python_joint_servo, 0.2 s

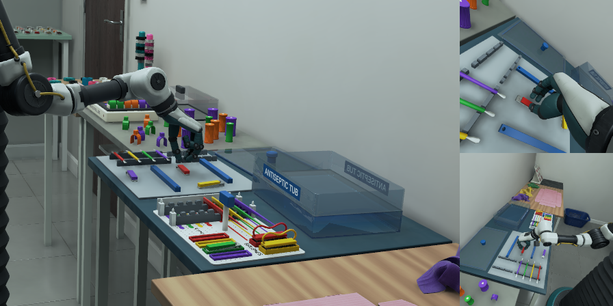R joints 11 12 85 -3 -62 26, 504 -351 43, 0 1 -100, 92 -40 0, 8, tips 15 35 125, 24 59 125, 6 59 125, -10 40 66, -21 39 59. Torso joints 448. Base. Camera -820 -1747 542, 71 66 -24, 69 -72 6
arm.servo_j([0.189, 0.211, 1.483, -0.053, -1.080, 0.447])
arm.gripper.move(0.008)
arm.move_thumb(0.015, 0.035, 0.125)
arm.move_index(0.024, 0.059, 0.125)
arm.move_middle(0.006, 0.059, 0.125)
arm.move_ring(-0.010, 0.040, 0.066)
arm.move_little(-0.021, 0.039, 0.059)
torso.move(0.448)
base.move(0.000, 0.000, 0.000)

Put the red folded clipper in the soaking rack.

arm.servo_j([0.193, 0.203, 1.478, -0.063, -1.083, 0.445])
arm.move_thumb(0.014, 0.035, 0.125)
arm.move_ring(-0.010, 0.040, 0.065)
arm.move_little(-0.021, 0.038, 0.059)
